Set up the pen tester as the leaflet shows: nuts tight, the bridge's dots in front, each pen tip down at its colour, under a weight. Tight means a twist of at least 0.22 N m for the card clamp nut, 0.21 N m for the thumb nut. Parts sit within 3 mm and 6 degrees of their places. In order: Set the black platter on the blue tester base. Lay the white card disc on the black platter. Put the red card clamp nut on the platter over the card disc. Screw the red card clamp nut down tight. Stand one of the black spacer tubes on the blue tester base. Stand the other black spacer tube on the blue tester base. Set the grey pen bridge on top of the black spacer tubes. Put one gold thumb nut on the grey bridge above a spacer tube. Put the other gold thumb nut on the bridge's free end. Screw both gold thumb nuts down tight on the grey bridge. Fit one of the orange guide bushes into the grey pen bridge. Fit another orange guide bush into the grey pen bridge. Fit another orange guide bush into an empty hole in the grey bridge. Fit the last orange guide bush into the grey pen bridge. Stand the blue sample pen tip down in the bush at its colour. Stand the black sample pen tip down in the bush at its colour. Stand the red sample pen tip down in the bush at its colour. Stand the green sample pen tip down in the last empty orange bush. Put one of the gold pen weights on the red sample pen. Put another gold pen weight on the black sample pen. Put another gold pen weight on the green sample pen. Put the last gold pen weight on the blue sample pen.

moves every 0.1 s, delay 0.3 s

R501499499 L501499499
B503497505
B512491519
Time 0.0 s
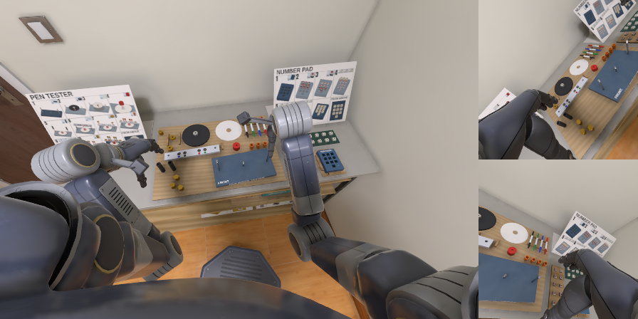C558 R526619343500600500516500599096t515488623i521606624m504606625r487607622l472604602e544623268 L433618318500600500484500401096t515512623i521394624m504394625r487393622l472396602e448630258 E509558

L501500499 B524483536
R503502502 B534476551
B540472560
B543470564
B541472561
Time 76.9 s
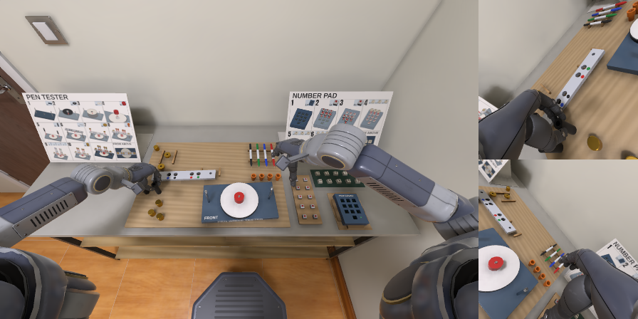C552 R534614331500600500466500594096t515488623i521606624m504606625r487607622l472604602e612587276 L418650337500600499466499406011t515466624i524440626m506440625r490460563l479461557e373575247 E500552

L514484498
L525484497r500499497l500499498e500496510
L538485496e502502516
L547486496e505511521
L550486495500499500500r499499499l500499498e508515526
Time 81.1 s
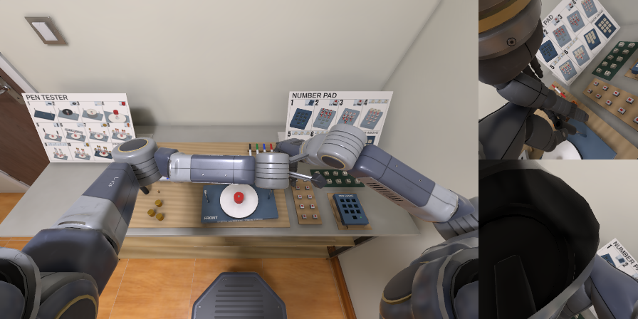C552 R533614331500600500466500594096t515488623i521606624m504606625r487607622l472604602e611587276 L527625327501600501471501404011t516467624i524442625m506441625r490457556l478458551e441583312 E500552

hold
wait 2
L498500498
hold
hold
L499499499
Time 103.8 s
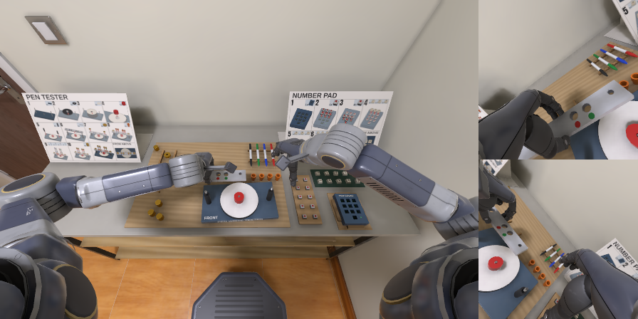C552 R533614331500600500466500594096t515488623i521606624m504606625r487607622l472604602e611587276 L474635338502600503504503400034t515479624i524430626m507430625r490458556l478458551e395585289 E500552

L535499482499499500500e539505518
L528502485e532507511
L518504489t504468489r500499500e521504506
L510506493
L504504496
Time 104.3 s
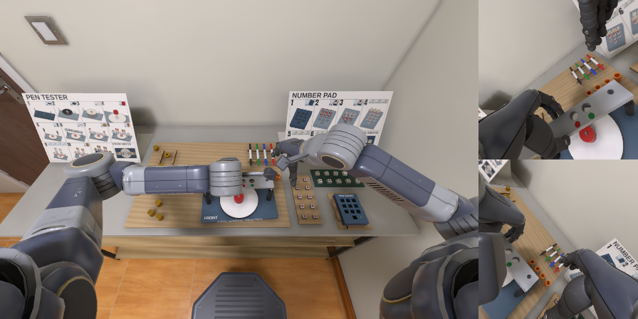C552 R533614331500600500466500594096t515488623i521606624m504606625r487607622l472604602e611587276 L496630327500600500506500400034t515479624i524430626m507430625r490458556l478458551e417586305 E500552

hold
hold
hold
hold
L499499500
hold
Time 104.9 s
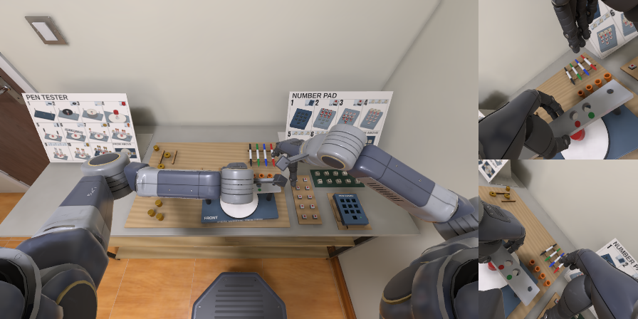C552 R533614331500600500466500594096t515488623i521606624m504606625r487607622l472604602e611587276 L500632324500600500506500400034t516479624i524430626m507429625r490457556l478458551e424588306 E500552

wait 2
L499500499500500501500
L498502499501499502500
L498504499502498503500
L499504499t505468490m498515494
L499504499
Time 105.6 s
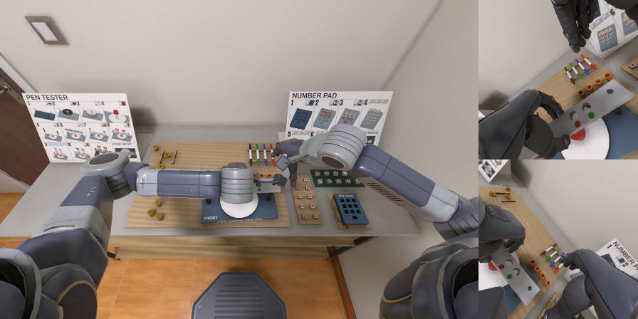C552 R533614331500600500466500594096t515488623i521606624m504606625r487607622l472604602e611587276 L500632325499600500506500400034t516479624i524430626m507429625r490457556l478458551e424588307 E500552

L499505498
L499505498
L499506499
L499499499
hold
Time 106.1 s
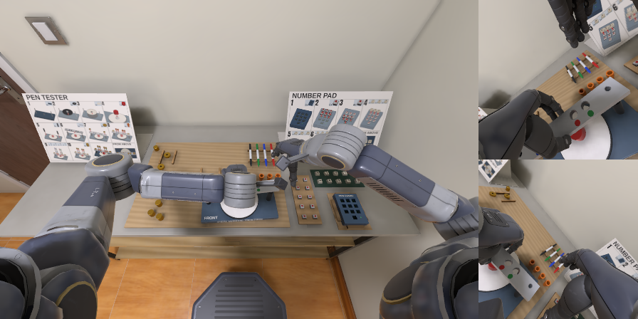C552 R533614331500600500466500594096t515488623i521606624m504606625r487607622l472604602e611587276 L499634325497600502508502400034t517479624i524430626m505430625r490457556l478458551e425589307 E500552

Lt502468489m500513495
hold
hold
hold
L499495499
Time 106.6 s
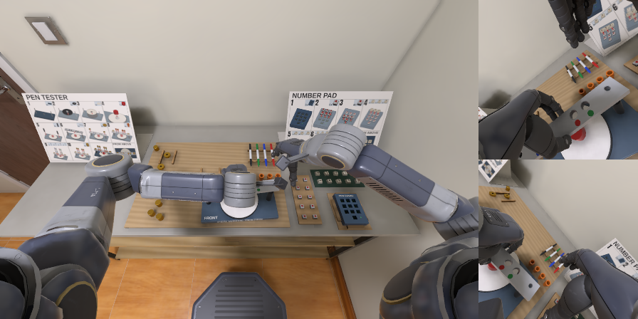C552 R533615331500600500466500594096t515488623i521606624m504606625r487607622l472604602e611587276 L499634325497600502508502400034t517479624i524430626m505430625r490457556l478458551e425589306 E500552

L499490499t501468490m500513496
L500492499
hold
hold
hold
L500499499500501500500
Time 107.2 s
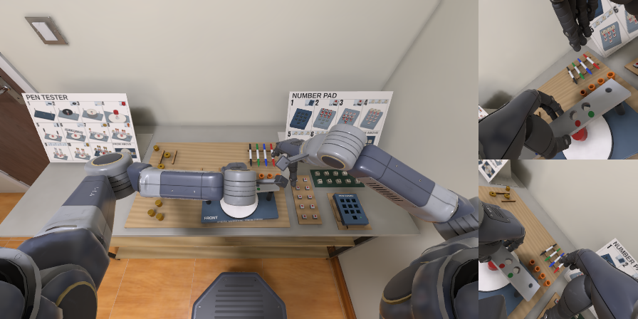C552 R533614331500600500466500594096t515488623i521606624m504606625r487607622l472604602e611587276 L499632325497600502508502400034t516479624i524430626m506430625r490457556l478458551e425589307 E500552

L501500499499502500500
L501502499499502501500
L500504499
L500504499500501500500
L500504499
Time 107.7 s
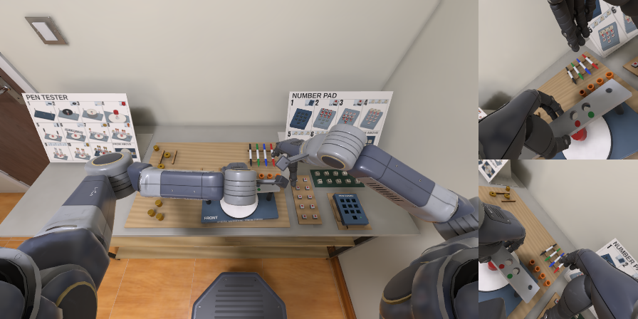C552 R533614331500600500466500594096t515488623i521606624m504606625r487607622l472604602e611587276 L500632325497600501506501400034t516479624i524430626m506430625r490457556l478458551e425589307 E500552

L499505499
L499505498
L499499499
hold
Lt501468490m500514495
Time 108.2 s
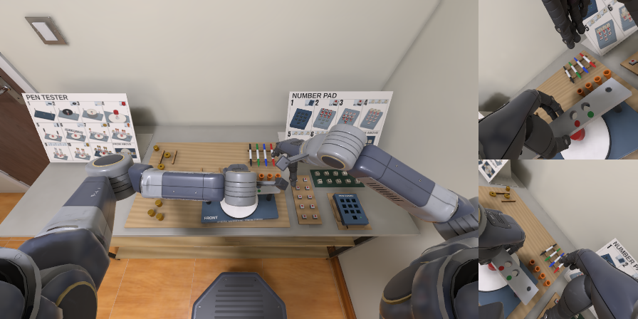C552 R533614331500600500466500594096t515488623i521606624m504606625r487607622l472604602e611587276 L500634325496600501505501400034t516479624i524430626m506430625r490457556l478458551e425589307 E500552

hold
hold
hold
L499499499
L499493498
L499488498
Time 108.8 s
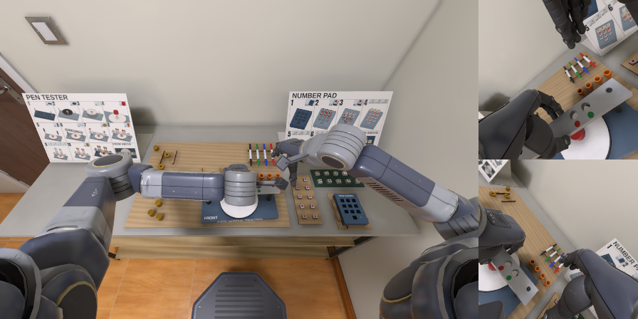C552 R533614331500600500466500594096t515488623i521606624m504606625r487607622l472604602e611587276 L500634325496600501505501400034t515479624i524430626m507430625r490457556l478458551e425589306 E500552

L500491499
hold
Lt504468489i498517495
hold
hold
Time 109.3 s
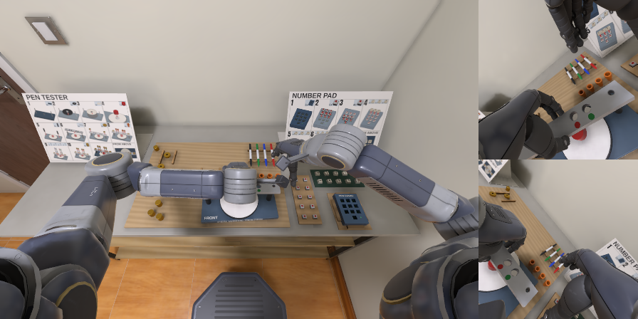C552 R533614331500600500466500594096t515488623i521606624m504606625r487607622l472604602e611587276 L500631325496600501505501400034t514479624i524430626m507430625r490457556l478458551e426589307 E500552

L499500499500497500500
L500502499500494500500
L500504499
L500504499
L499504499
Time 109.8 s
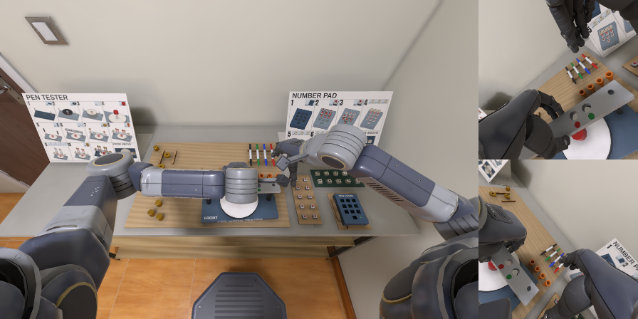C552 R533614331500600500466500594096t515488623i521606624m504606625r487607622l472604602e611587276 L500632325496600500508501400034t515479624i524430626m507430625r490457556l478458551e426589307 E500552

L499505499
L499505499
L499504499
L499506499t505468490m499515495
L499499499500500500500
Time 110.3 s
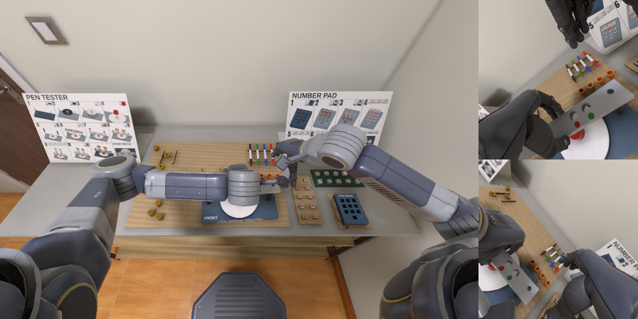C552 R533614331500600500466500594096t515488623i521606624m504606625r487607622l472604602e611587276 L500634325496600500510501401034t515479624i524430625m507430625r490457556l478458551e427591306 E500552

hold
hold
hold
hold
hold
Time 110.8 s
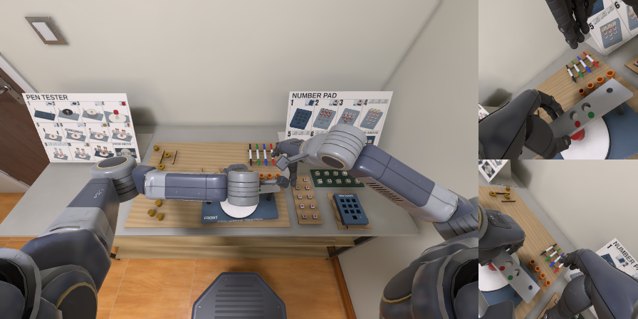C552 R533615331500600500466500594096t515488623i521606624m504606625r487607622l472604602e611587276 L500634325496600501510501401034t516479624i524431625m506430625r490457556l478458551e427591306 E500552

L499493498
L499487499
L500489499500500500500
L500495499
hold
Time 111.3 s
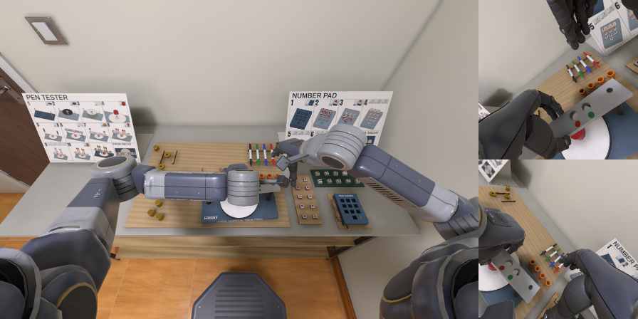C552 R533614331500600500466500594096t515488623i521606624m504606625r487607622l472604602e611587276 L500633325496600501510501401034t516479624i524430625m506430625r490457556l478458551e427591306 E500552

hold
hold
L499501499499502502500
L499503499498503503500
L500504499498503502500
L500505499
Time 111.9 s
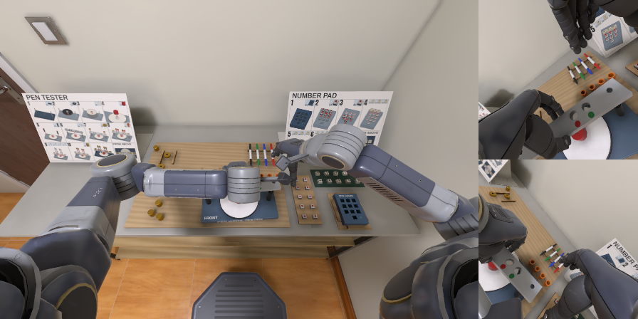C552 R533614331500600500466500594096t515488623i521606624m504606625r487607622l472604602e611587276 L500631325496600500510501401034t516479624i524430625m506430625r490457556l478458551e428590307 E500552

L499505499500500500500
L499504499
L499504499
L499504499
L499505499
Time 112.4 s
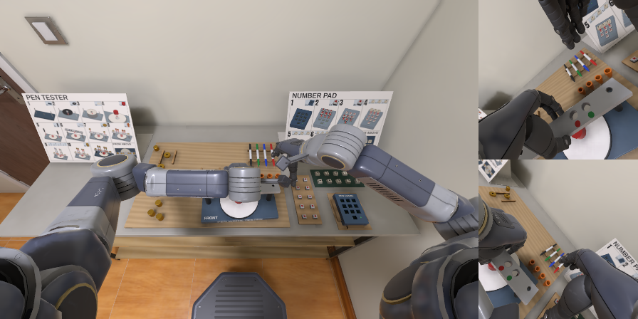C552 R533614331500600500466500594096t515488623i521606624m504606625r487607622l472604602e611587276 L500634325493600498507499400034t516479624i524430625m506430625r490457556l478458551e428590307 E500552

L499499499
hold
hold
hold
hold
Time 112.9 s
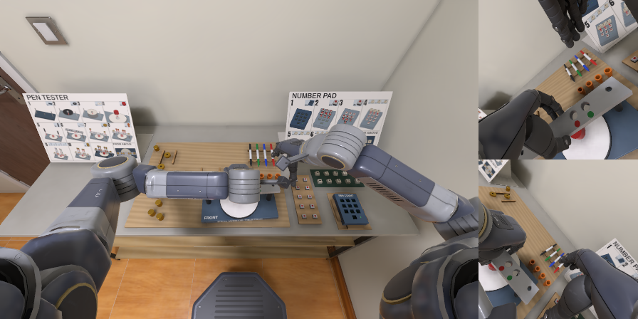C552 R533614331500600500466500594096t515488623i521606624m504606625r487607622l472604602e611587276 L500634325493600499507499400034t516479624i524431625m506430625r490457556l478458551e427591307 E500552

hold
L500492498
L500486498
L500488499
Lt502467489
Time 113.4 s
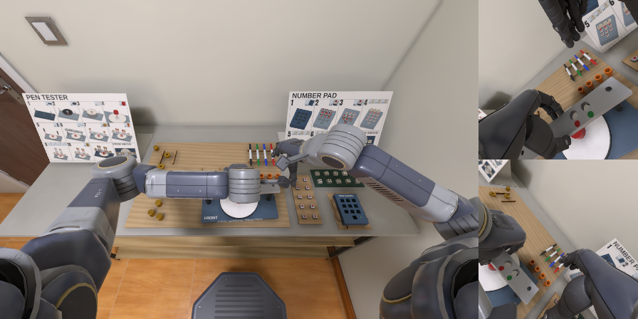C552 R533614331500600500466500594096t515488623i521606624m504606625r487607622l472604602e611587276 L500634325493600498507499400034t516479624i524431625m506430625r490457556l478458551e427591306 E500552

hold
hold
L499501499
L498503499
L498504499
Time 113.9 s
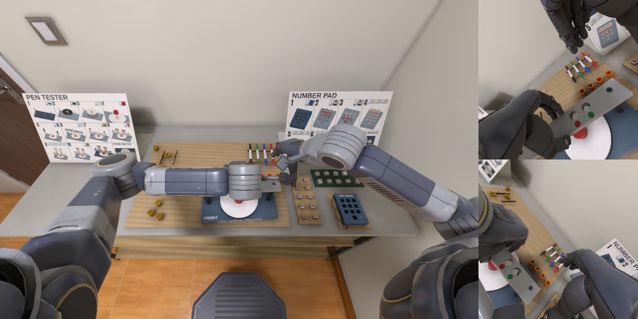C552 R533614331500600500466500594096t515488623i521606624m504606625r487607622l472604602e611587276 L500630325493600498507499400034t516479624i524431625m506430625r490457556l478458551e428590307 E500552

L499504499501500500500
L499504499
L499505499
L499505499
L499504499
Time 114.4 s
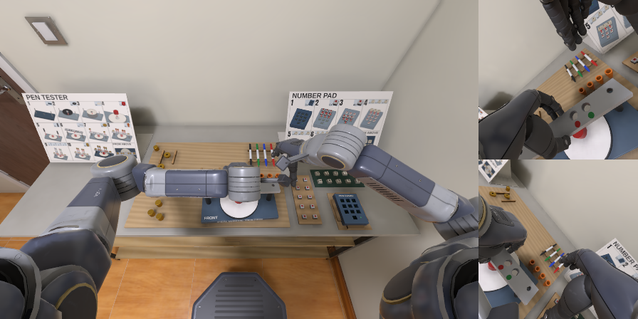C552 R533614331500600500466500594096t515488623i521606624m504606625r487607622l472604602e611587276 L500632324493600499507499400034t516479624i524431625m506430625r490457556l478458551e428590307 E500552

L500504499
L500506499
L499499499
hold
hold
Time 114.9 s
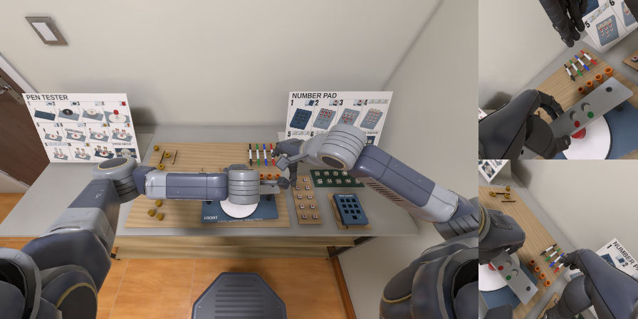C552 R533614331500600500466500594096t515488623i521606624m504606625r487607622l472604602e611587276 L500635325493600499507500400034t516479624i524431625m506430625r490457556l478458551e427592306 E500552

hold
hold
hold
L500492499
L500486499
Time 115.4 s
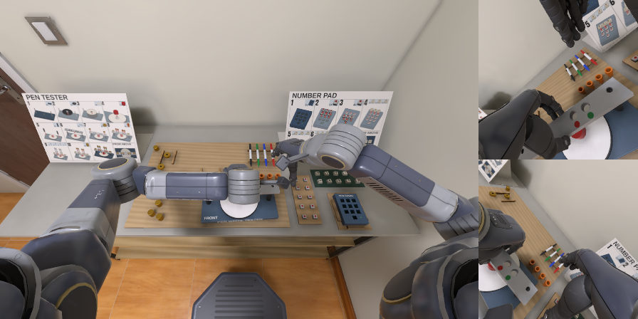C552 R533615331500600500466500594096t515488623i521606624m504606625r487607622l472604602e611587276 L500634325493600499507500400034t515479624i524431625m506430626r490457556l478458551e427592306 E500552

L500489499
L499495499
L499498499
hold
R501499499
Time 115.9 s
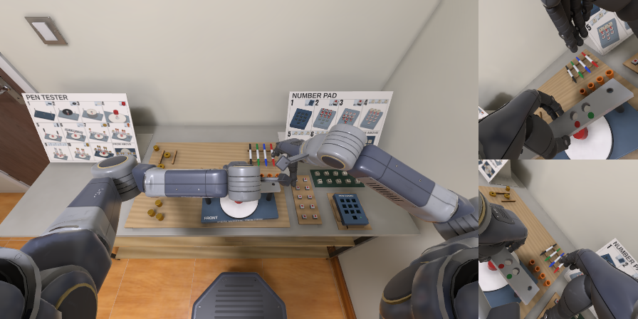C552 R533614331500600500466500594096t515488623i521606624m504606625r487607622l472604602e611587276 L500631325493600499507499400034t515479624i524431625m506430626r490457556l478458551e428591307 E500552

R507496499 L499500499
R516494499 L499501499
R528497499500499500500 L499501499501500500500
R537501498500498500500 L499501499
R540502498500498500500e513501461 L500501498501499500500
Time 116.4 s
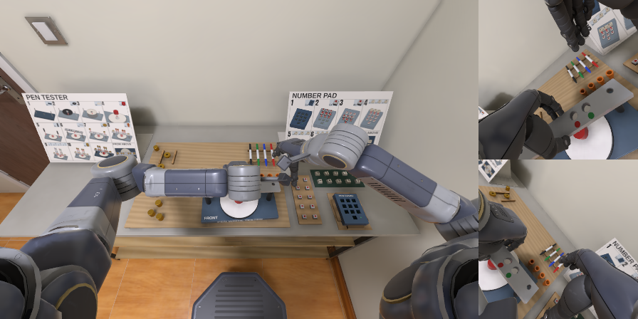C552 R535614331500600500466500594096t515488623i521606624m504606625r487607622l472604602e612586275 L500631325493600499507499400034t515479624i524431625m506430626r490457556l478458551e428591306 E500552

R538502499e510499466 L500501499
R532502499500499500500e506500472 L499501499t504467490i498516496m499515494
R525502499e504501478
R518501499
R512500499
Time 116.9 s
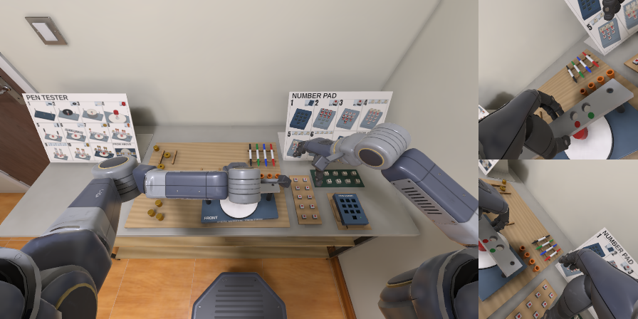C552 R552614331500600500464500593096t515488623i521606624m504606625r487607622l472604602e618587257 L499632325493600500507501400034t515479624i524431625m506430626r490457556l478458551e428591306 E500552

R506499499
hold
hold
R499500499
hold
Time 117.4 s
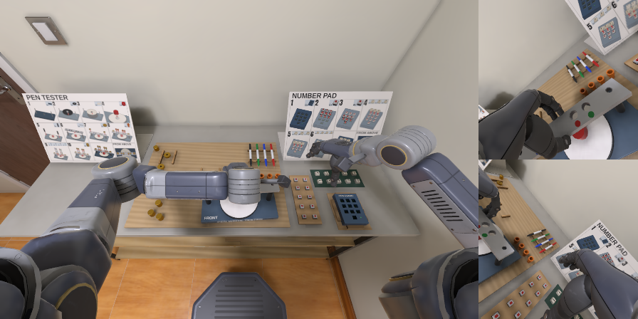C552 R563615331500600500463500593096t515488623i521606624m504606625r487607622l472604602e619588249 L499632325493600500508501400034t516479624i524430626m506430626r490457556l478458551e428591306 E500552

L499500499
L499502500500501499500
L499503500499501499500
L498502499499501499500
hold
hold
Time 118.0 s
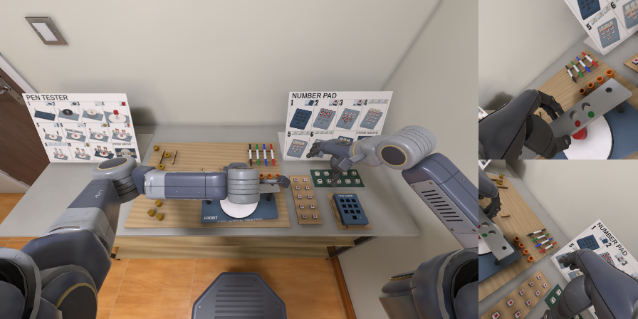C552 R563615331500600500463500593096t515488623i521606624m504606625r487607622l472604602e619588249 L499633325493600500507501400034t516479624i524430626m506430626r490457556l478458551e427592306 E500552

hold
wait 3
L500500499
L500500499500501500500
L499501498
L499502499
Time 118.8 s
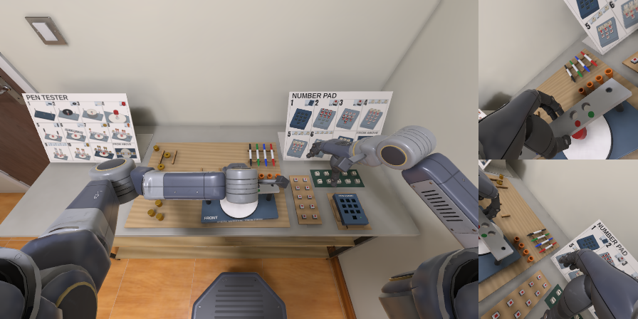C552 R563615331500600500463500593096t515488623i521606624m504606625r487607622l472604602e619588249 L499634325494600499506500400034t516479624i524430626m506430626r490457556l478458551e426592305 E500552

L499503499
L499504499
L500505498
L500504499
L500503499t502467489
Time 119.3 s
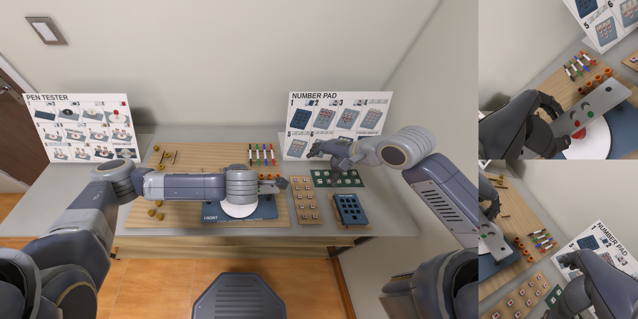C552 R563615331500600500463500593096t515488623i521606624m504606625r487607622l472604602e620588249 L499635325494600499505500400034t516479624i524430626m506430626r490457556l478458551e426592305 E500552

hold
hold
L499499499
L499500499
L499501499500500498500e497498500
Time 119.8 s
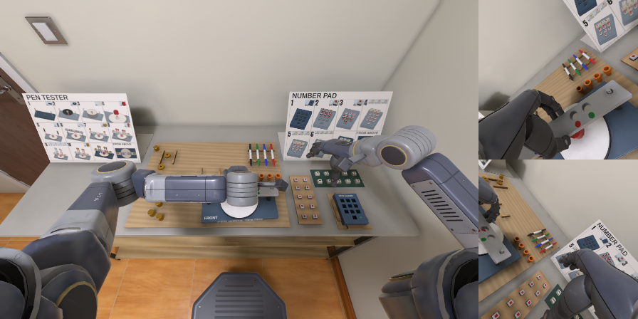C552 R563615331500600500463500593096t515488623i521606624m504606625r487607622l472604602e620588249 L500637325494600499505500400034t516479624i524430626m506430625r490457556l478458551e426593305 E500552

L499502499
L499502499501500497500
L499502499501500497500
L498502499500500498500
L499502499500500498500
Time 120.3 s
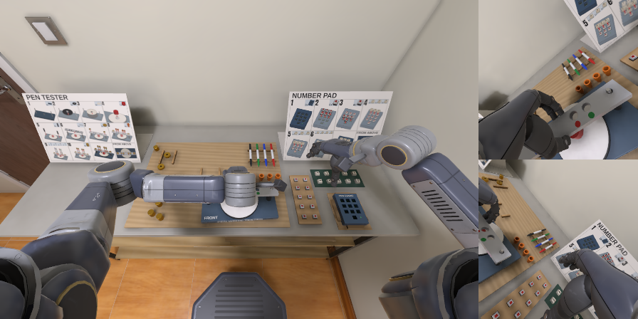C552 R563615331500600500463500593096t515488623i521606624m504606625r487607622l472604602e620588249 L499638325496600499505500400034t516479624i524430626m506430625r490457556l478458551e425593304 E500552

hold
L499499499
hold
hold
L499500499500500501500
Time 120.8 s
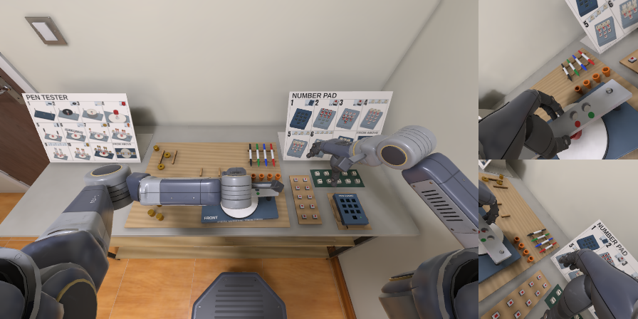C552 R563615331500600500463500593096t515488623i521606624m504606625r487607622l472604602e620588249 L499639325499600500505500400034t516479624i524430626m506430625r490457556l478458551e423594303 E500552

L500503499
L500504499501500501500
L500504499501500501500
hold
hold
Lt502469491m500514495
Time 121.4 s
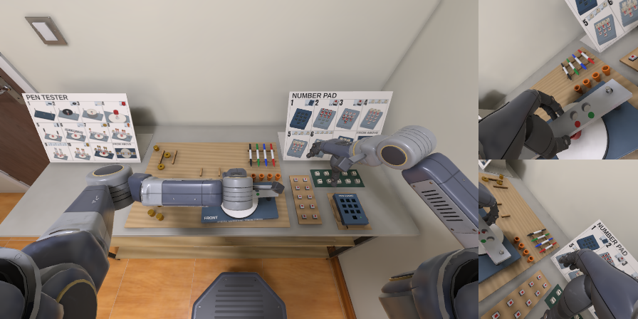C552 R563615331500600500463500593096t515488623i521606624m504606625r487607622l472604602e620588249 L499640325498600501505501400034t516479624i524430626m506430625r490457556l478458551e423595303 E500552

L500502499t501485497i499508498m500507498
L500503499t500501500i500499500m499500500
Lt500501500i500498500m500498500
Lt500502500i500497500m500497500
L499499499t500503500i500496500m500496500
L498493499t500507500i500492500m500492500r500501502l500501502
L495485501i500491500m500492500r500503504l500501503
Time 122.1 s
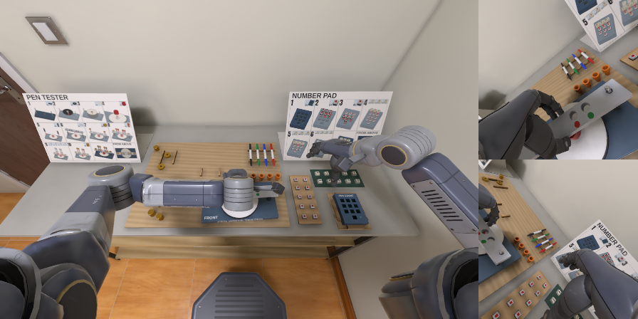C552 R563615331500600500463500593096t515488623i521606624m504606625r487607622l472604602e620588249 L500641325498600501505501400038t515482625i524429626m505429626r490457556l478458551e424595303 E500552

L490480505i499494500r500502506l501503504
L477484515500502500500t500501500r500501503l501501505e476487497
L464491523500504500500r500500502e461485489
L456496529500505500500t500499500m501500500r500500502l500500503e453487481
L454500530500506500500e453489475
